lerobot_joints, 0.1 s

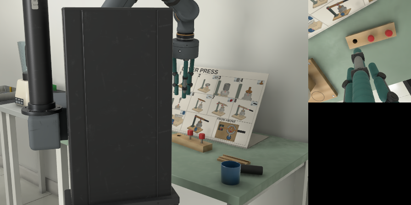R joints -15 80 32 94 -7 59 -47, 416 -322 202, 14 -2 -99, -63 -78 -7, 36. Torso joints 801. Base. Camera -956 133 484, 95 -24 -22, -24 -97 0
{"j1.pos": -14.9, "j2.pos": 80.3, "j3.pos": 32.2, "j4.pos": 93.5, "j5.pos": -6.9, "j6.pos": 58.6, "j7.pos": -47.4, "grip.pos": 28, "t1.pos": 800.7, "forward.pos": 0.0, "left.pos": 0.0, "turn_left.pos": 0.0}

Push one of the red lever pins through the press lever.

{"j1.pos": -12.8, "j2.pos": 78.0, "j3.pos": 39.3, "j4.pos": 91.8, "j5.pos": -11.9, "j6.pos": 55.4, "j7.pos": -41.3, "grip.pos": 28, "t1.pos": 800.7, "forward.pos": 0.0, "left.pos": 0.0, "turn_left.pos": 0.0}
